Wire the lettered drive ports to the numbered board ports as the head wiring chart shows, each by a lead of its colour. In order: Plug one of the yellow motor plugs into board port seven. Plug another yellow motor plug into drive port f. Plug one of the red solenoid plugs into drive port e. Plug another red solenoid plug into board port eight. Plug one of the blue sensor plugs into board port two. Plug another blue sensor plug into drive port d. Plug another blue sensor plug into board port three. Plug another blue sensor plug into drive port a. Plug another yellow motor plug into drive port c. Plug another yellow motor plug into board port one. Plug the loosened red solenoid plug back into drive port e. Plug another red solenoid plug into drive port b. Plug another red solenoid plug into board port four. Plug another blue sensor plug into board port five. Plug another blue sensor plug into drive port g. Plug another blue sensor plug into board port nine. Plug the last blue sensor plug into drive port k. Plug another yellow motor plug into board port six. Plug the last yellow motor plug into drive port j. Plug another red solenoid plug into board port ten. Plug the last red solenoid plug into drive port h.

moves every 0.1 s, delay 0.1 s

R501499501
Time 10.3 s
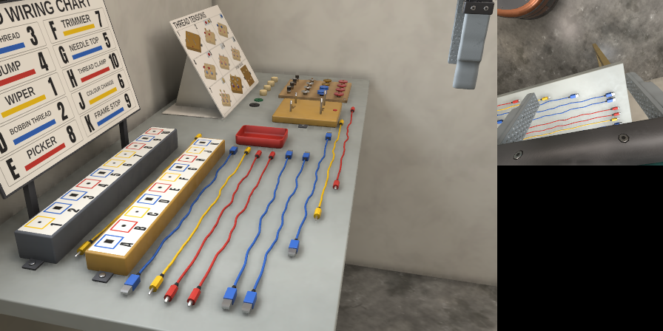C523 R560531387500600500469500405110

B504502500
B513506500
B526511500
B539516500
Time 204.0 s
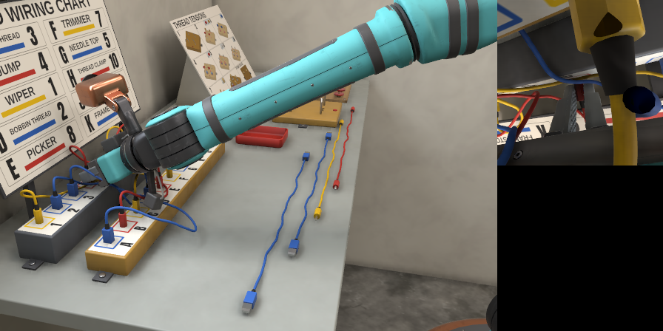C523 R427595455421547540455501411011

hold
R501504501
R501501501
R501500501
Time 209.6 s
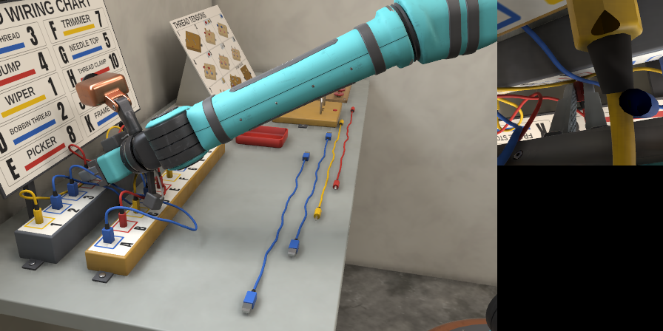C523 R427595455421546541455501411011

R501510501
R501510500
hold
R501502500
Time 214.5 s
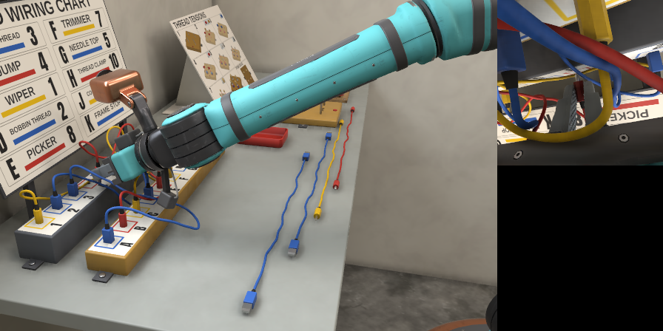C523 R434593452421546540455500411011

R487500507
R483499509
R481498510
R481498511
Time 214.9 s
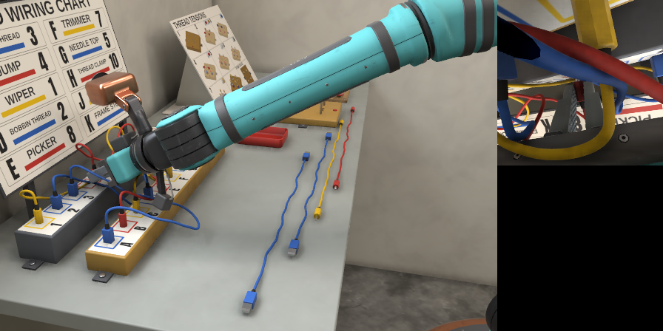C523 R430593454421546540455500411011

R483499510
R487498508
R496498503
R504498499
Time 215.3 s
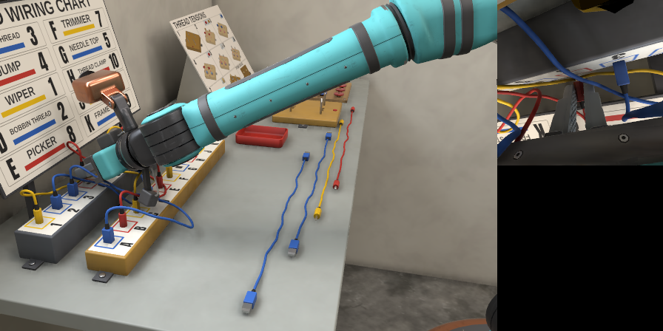C523 R424593457421546540455500411011

R509498496
R511498495
hold
R505499499
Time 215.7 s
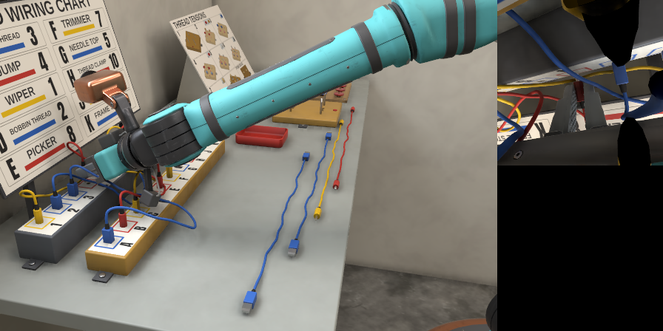C523 R427593456421546540455499411011

R502500500
R501502500
R501503500
R501505501
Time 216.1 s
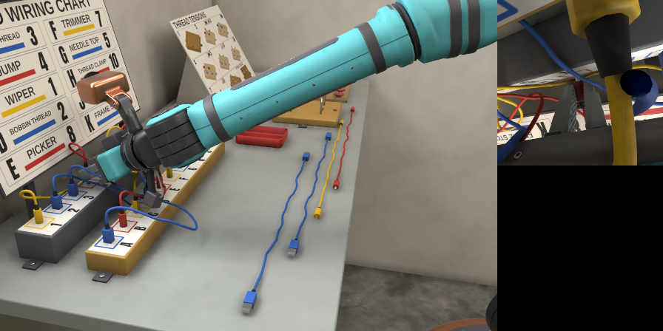C523 R427594455421546540455500411011

R501507501
R501509501
R501510501
R501511500
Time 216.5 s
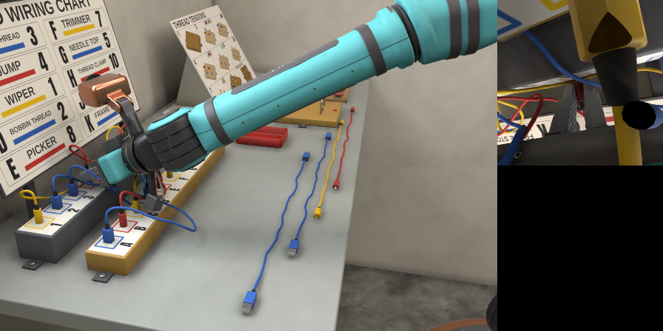C523 R427595455420545540455499411011

hold
hold
R501503501
R501499501
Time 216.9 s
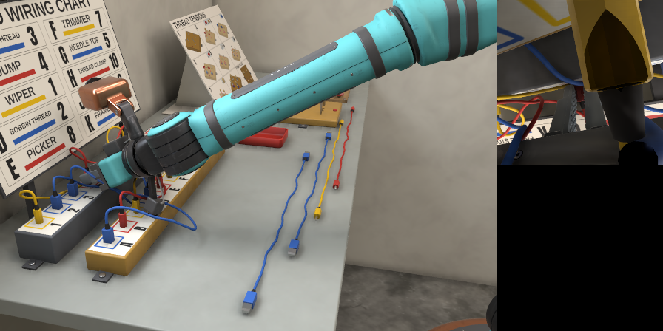C523 R427596455420545540455500411011

R501498501
hold
hold
hold
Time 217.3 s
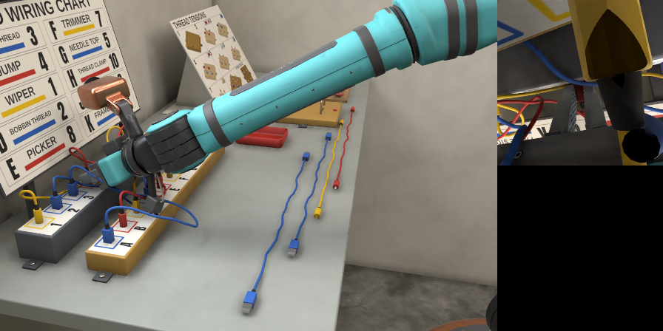C523 R427596455421546540455500411011

R501498500500500500517
hold
hold
hold
R502498500
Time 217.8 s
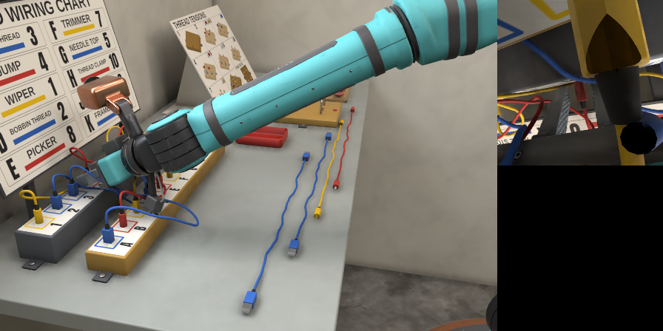C523 R427596455421547540455500411028

R508492497
R515485494500499501494
R526475490499498499500
R534468487498497497500
R540463487497495494500
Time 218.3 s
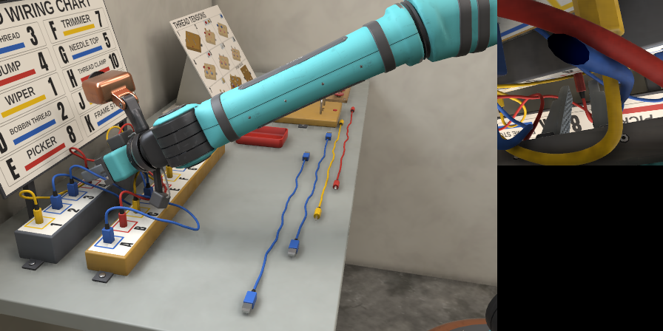C523 R433591453421547539456500410022

R543462488496493491500
R544464491496491489500
R542467494496489488500
R540470496496488487500
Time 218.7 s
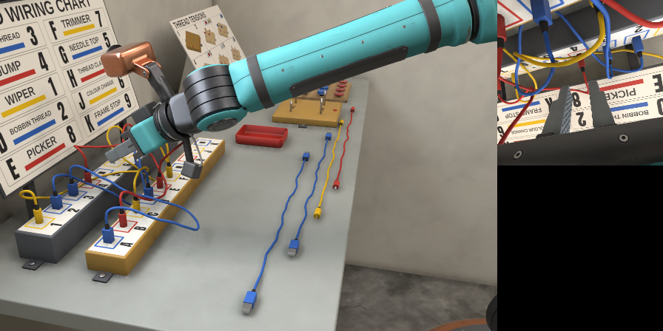C523 R446579449423556531463500407022

R539473498495487486500
R542474501495484483500
R546474505496481480500
R551475508497477477500
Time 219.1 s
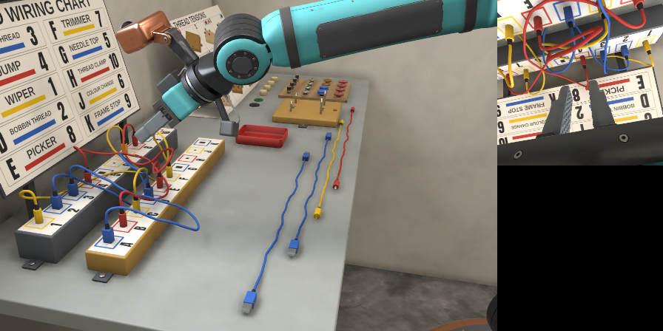C523 R460570449431570516478500402022

R555479513498474474500
R557483518499471471500
R556489524502469470500
R555495529505469470500
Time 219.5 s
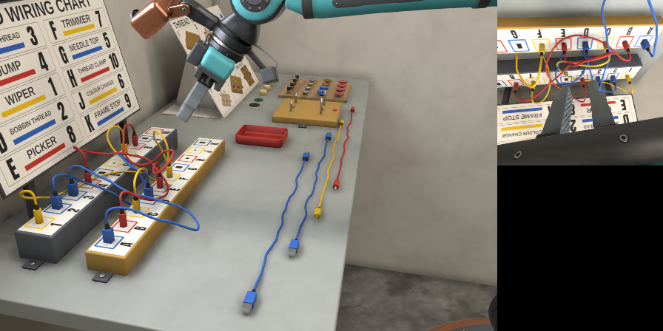C523 R478563453453588497508501400022

R554501534508469471500
R553506538510469472500
R552512540512468474500
R551517543515468475500
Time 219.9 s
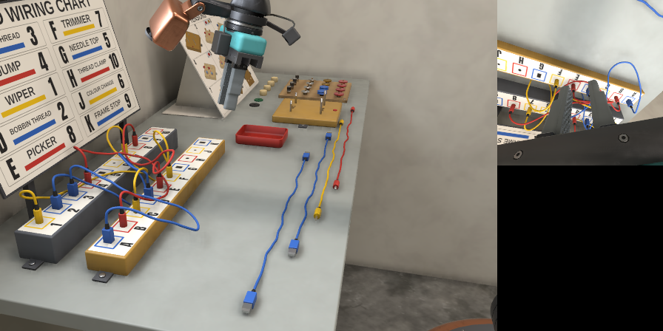C523 R496564464485599493544501410022

R550522546517468477500
R550527549519468479500
R549533552521467481500
R549537553522468483500
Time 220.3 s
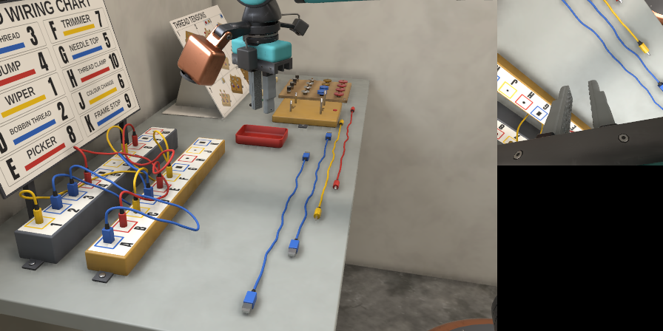C523 R512572479509599511574500433022

R546541553522470486500
R542544551520473490500
R534543544517478493500
R526540537513484496500
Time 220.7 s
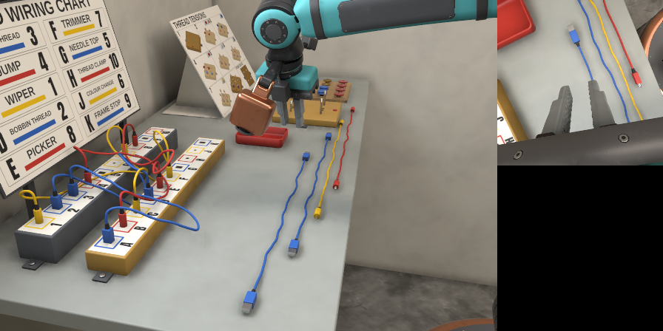C523 R527586496516591537593500462022

R518533528508490498500
R511525519505495499500
R506515511
hold
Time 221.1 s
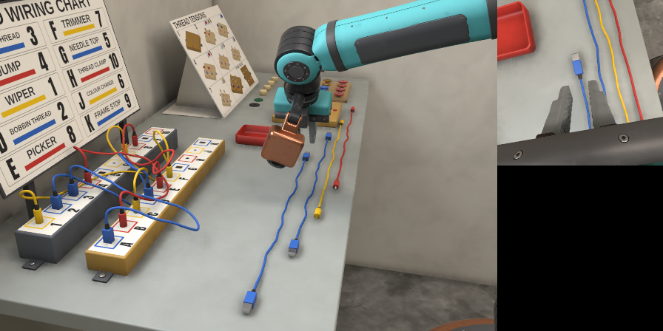C523 R533596504514587547596500473022

hold
hold
R501504505500499500500
R502510510
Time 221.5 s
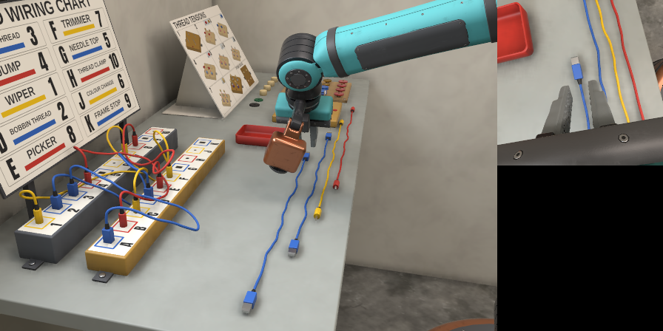C523 R534598505513587548596500473022

R503516514
R504520515
R503521512
R502520509
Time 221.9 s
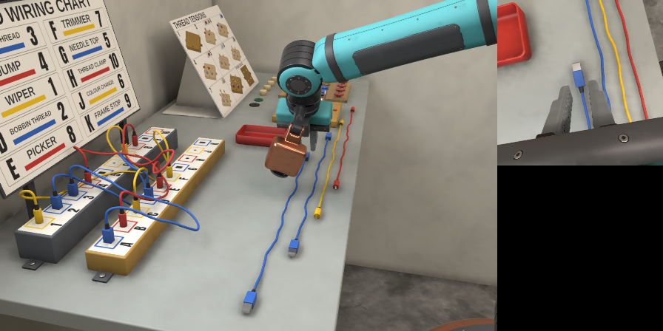C523 R534603509513587548597499474022

R501517505
R502513503
hold
R501503500
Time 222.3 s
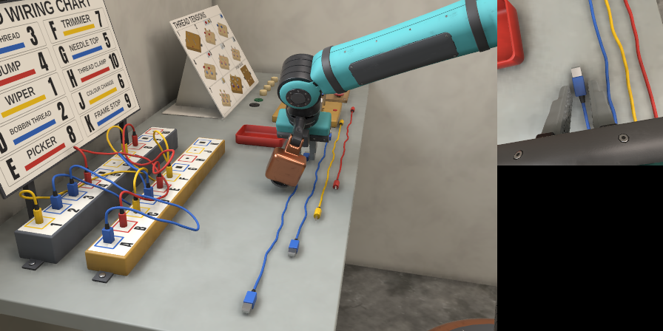C523 R535609512513587548597499474022

hold
R500500499500499500478
hold
R501500500500500500500
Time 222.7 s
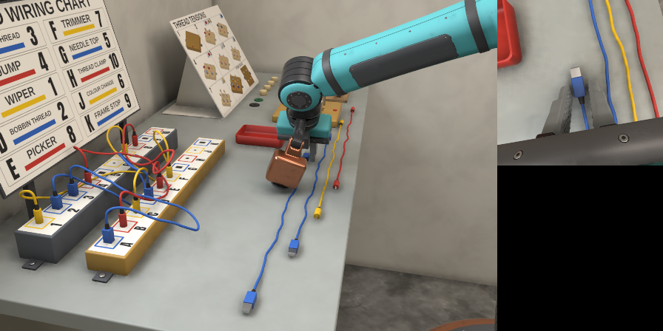C523 R535610512513587548597500474019

hold
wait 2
R500491499
R497481499498500501500
R487469496491500502500
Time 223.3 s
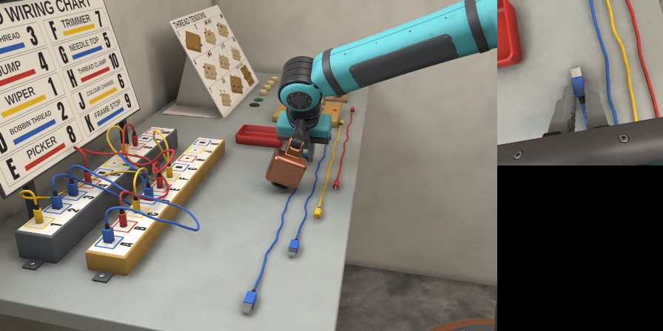C523 R534609512513587548597500474013

R474464493483500504500
R458463490474500506500
R445466487467500508500
R437471484462500510500
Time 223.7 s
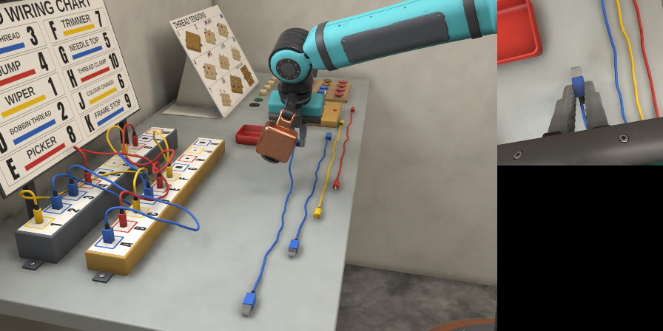C523 R525598510508595529597499474013

R433475481459500511500
R433480479458501511500
R432484476458501511500
R433489473458500511500
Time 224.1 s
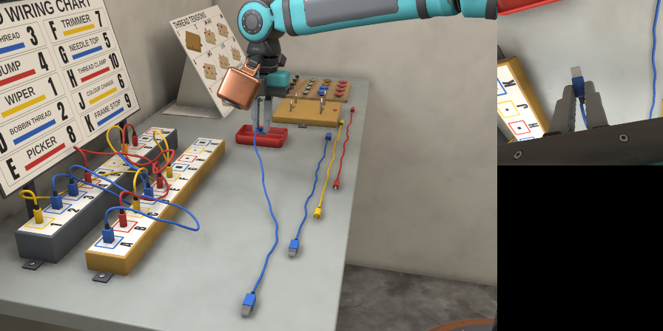C523 R503590504496599484597499474013

R435493470459500511500
R439499467459500511500
R443503465461501510500
R451507465465501509500
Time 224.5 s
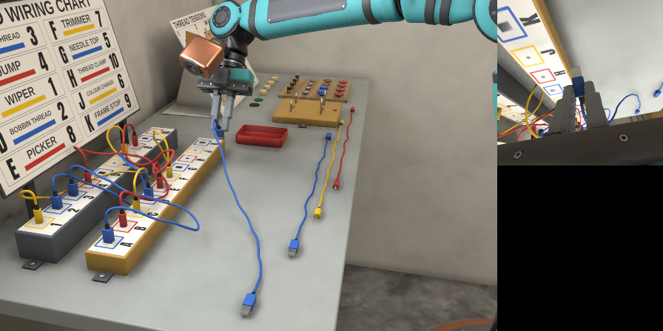C523 R484588496486583446597499474013

R460509468470501508500
R472511473477501506500
R481511480483501505500
R490507487
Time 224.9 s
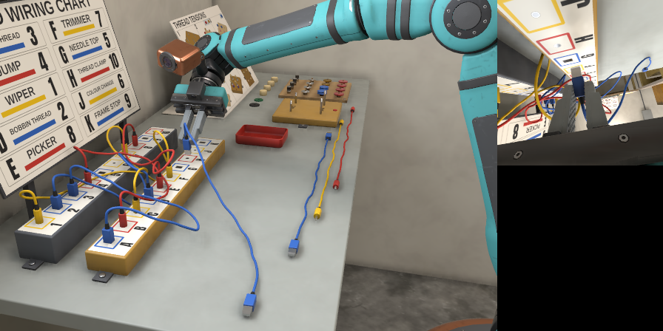C523 R469591486479557421596500474013

hold
R499501497
hold
hold
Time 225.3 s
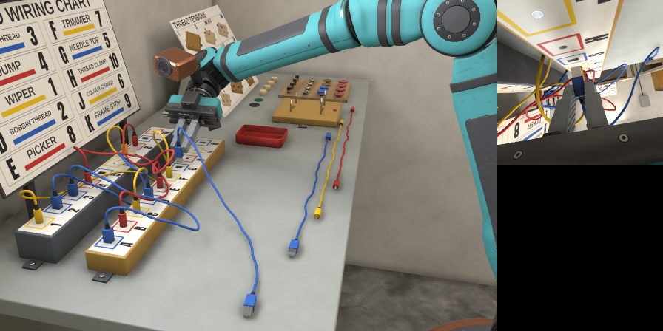C523 R466593483477550416596500473013

hold
hold
hold
R501499498
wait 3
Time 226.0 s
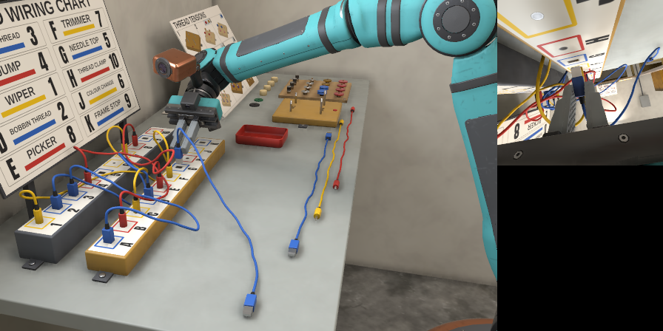C523 R466593482477550416596500473013

R499501499
R499503498
R499505498
R500506498
R501506499
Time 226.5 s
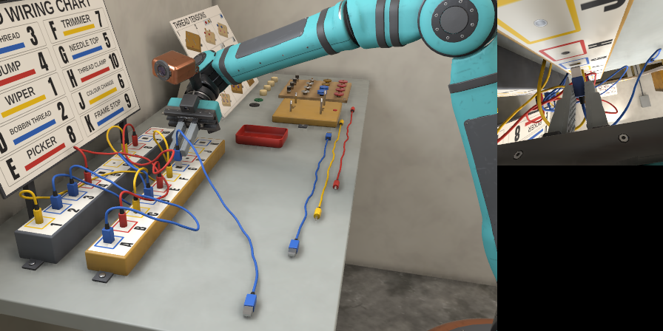C523 R465595482477550416596500473013

R501507499
R501508499
R500510499500500500500
R500511499
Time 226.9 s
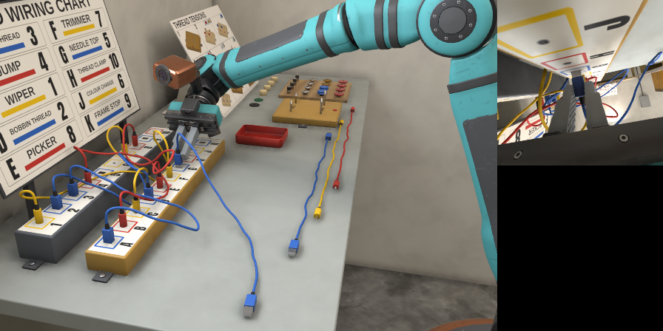C523 R466597482477549416596500473013

R500511499
hold
hold
R500503499
R500500498
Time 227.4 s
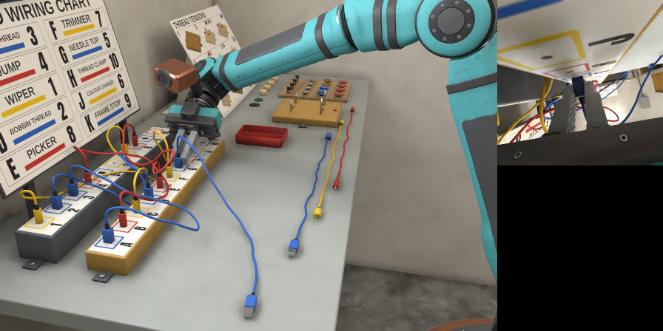C523 R466599482477550416596500473013

R500499498
hold
hold
R500499499499500501515
hold
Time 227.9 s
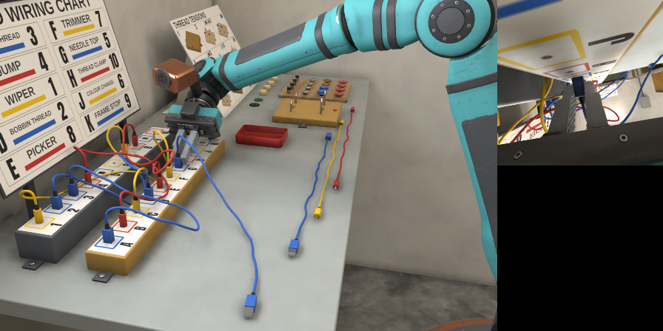C523 R465599482477550416596500473016

hold
hold
R501499498500501500500
R501499498500506500500
R501498499501514500500
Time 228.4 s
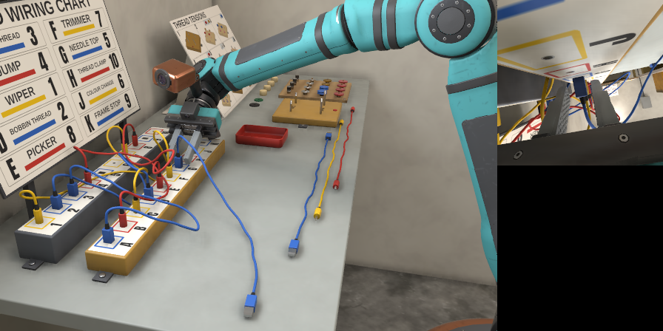C523 R465599482475550417596500471028

R501498499503523499500
R501498500504530498500
R500498499505535497500
R500498500505539497500
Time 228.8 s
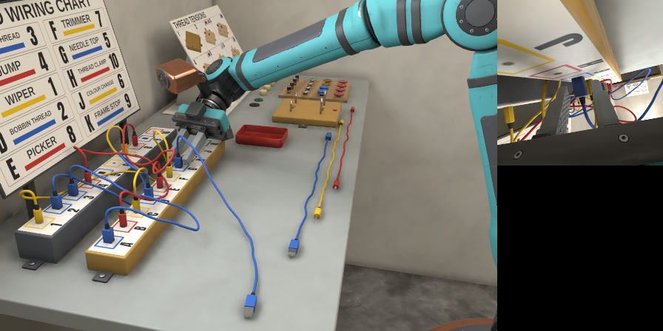C523 R465599482453553430583499444028

R500498500505541496500
R500499500505542496500
R500499500505543495500
R500499500504543495500
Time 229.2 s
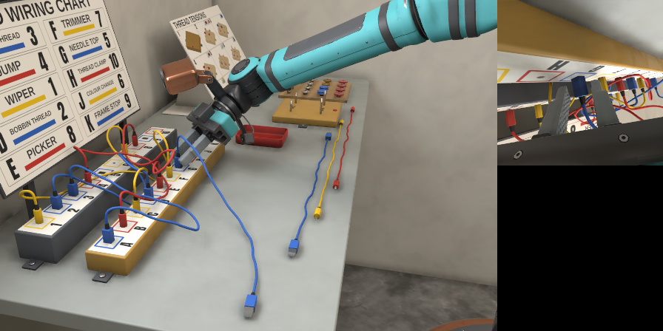C523 R465599482430560461548498412028

R500499500503540495500
R500500500503537495500
R500500500502532496500
R500499500502527497500
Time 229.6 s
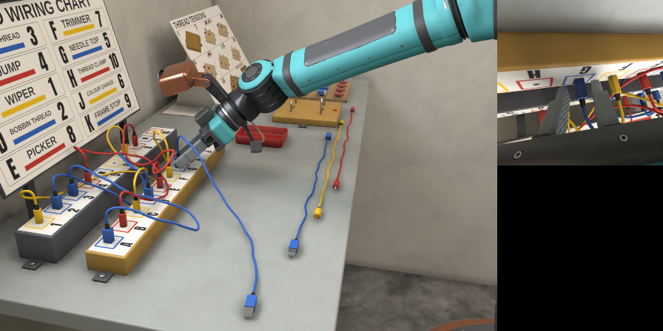C523 R465600482424565491511499401028

R500498500501524497500
R500498499501521498500
R499498499501518498472
R500498500500513499500
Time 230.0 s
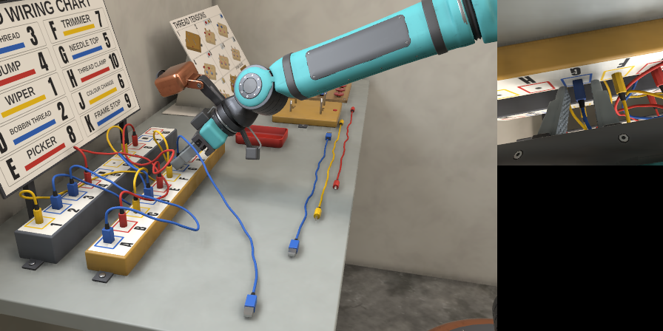C523 R464600482428568514481500402018

R500498500
R500498499500503500500
hold
hold
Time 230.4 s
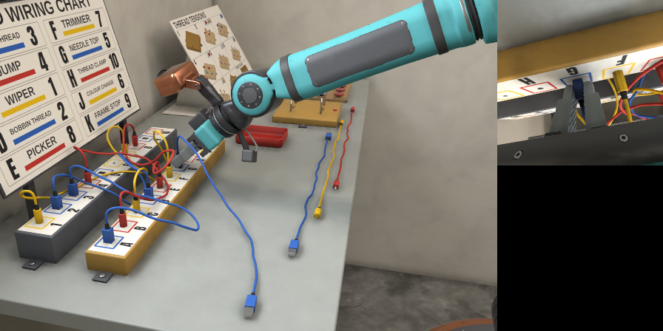C523 R464600483429568519475500403011

hold
R500495499
R500492499
R501488499
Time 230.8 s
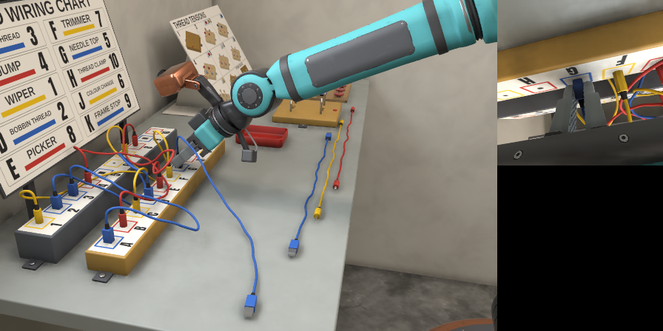C523 R464600483430569519474500403011

R501484498
R501482498
R500483498
R500480499
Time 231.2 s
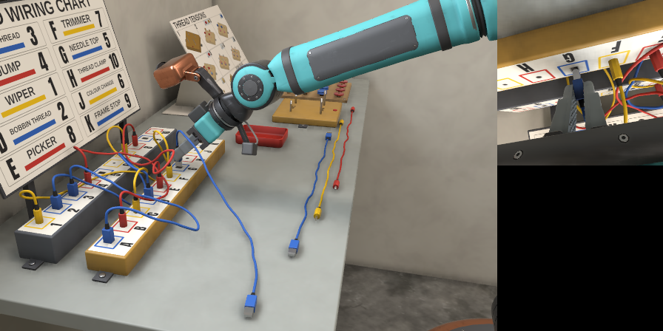C523 R464595482429568519475500403011

R500473499
R501461498
R501450495500499500500
R500438488
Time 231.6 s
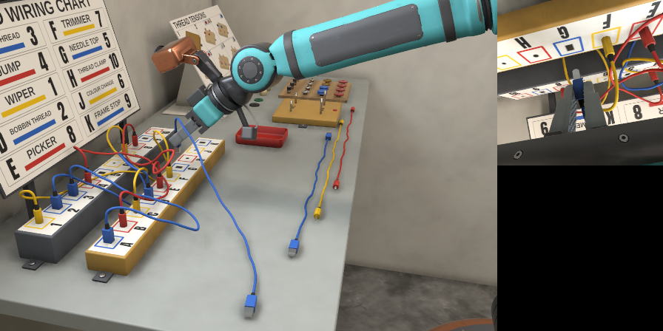C523 R464586482429568519475500403011

R497433480500498500500
R485443467
R470463459
R455497461
